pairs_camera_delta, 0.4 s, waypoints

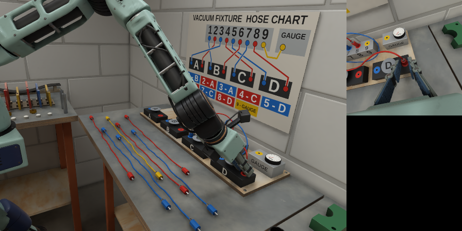R 199 147 678, 54 57 61, 53 33 -78, 24. Base. Camera 1287, 6 -93 -36

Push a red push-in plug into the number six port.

position x=-10 y=-12 z=-10 rotation rx=+0.2 ry=-0.1 rz=-0.1 | base forward=+0 left=+0 turn_left=+0.0
